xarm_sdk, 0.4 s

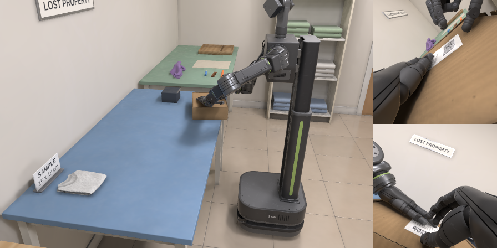R 388 -35 110, 66 43 -62, 67 5 74, 21, tips 12 18 106, 20 51 105, 5 51 105, -8 33 56, -18 32 50. L 468 23 40, 16 -37 -92, -36 84 -40, 25, tips 47 -87 62, 22 -120 81, 3 -129 85, -15 -122 82, -33 -103 72. Base. Camera 227 1909 821, 17 -89 -42, -98 -19 -1
right.set_servo_cartesian([388.2, -34.9, 109.5, 129.8, -14.3, 111.2])
right.set_gripper_position(219)
right.move_thumb(11.7, 17.6, 105.5)
right.move_index(19.8, 51.2, 105.0)
right.move_middle(5.2, 50.8, 104.9)
right.move_ring(-8.1, 33.4, 55.6)
right.move_little(-17.9, 32.4, 50.5)
left.set_servo_cartesian([468.1, 22.5, 39.9, -156.2, 0.3, -156.8])
left.set_gripper_position(264)
left.move_thumb(46.8, -87.3, 62.4)
left.move_index(22.3, -120.5, 81.0)
left.move_middle(3.4, -129.2, 85.3)
left.move_ring(-14.9, -121.6, 82.0)
left.move_little(-33.3, -103.3, 71.8)
base.move(0.0, 0.0, 0.0)

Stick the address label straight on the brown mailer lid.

right.set_servo_cartesian([378.3, -37.2, 112.6, 129.7, -14.3, 111.2])
right.set_gripper_position(127)
right.move_thumb(12.6, 26.9, 104.6)
right.move_ring(-8.2, 33.4, 55.6)
right.move_little(-17.7, 32.3, 50.5)
left.set_servo_cartesian([468.1, 23.3, 36.4, -157.1, 0.1, -156.9])
left.set_gripper_position(225)
left.move_thumb(47.9, -87.2, 62.7)
left.move_index(22.2, -119.7, 82.0)
left.move_middle(4.4, -123.2, 91.3)
left.move_ring(-12.9, -119.7, 84.8)
left.move_little(-33.3, -103.5, 71.9)
base.move(0.3, 0.1, 0.0)
